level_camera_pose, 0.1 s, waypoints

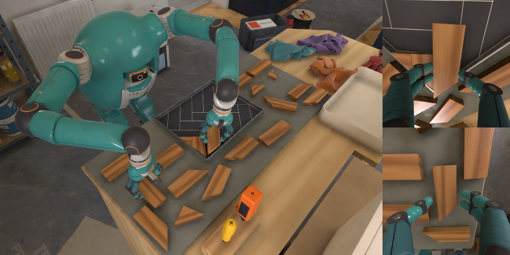R -134 775 426, 0 100 0, -69 0 -72, 53, tips 0 -36 145, 12 34 147, -12 34 147. L 93 780 626, -9 100 0, 100 9 1, 44, tips 0 31 145, 12 -31 147, -12 -31 146. Base. Camera 841, 1 76 66, 100 -1 0
R467694357500600500431500428053t500500500i500500500m500500500 L523695407491600500600509501044t500500500i500500500m500500500 B500500500

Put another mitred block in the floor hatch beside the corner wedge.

R467696357500600500430500429053t500501500i500499500 L523696407490600500600510501029t500487497i500511498m500511498
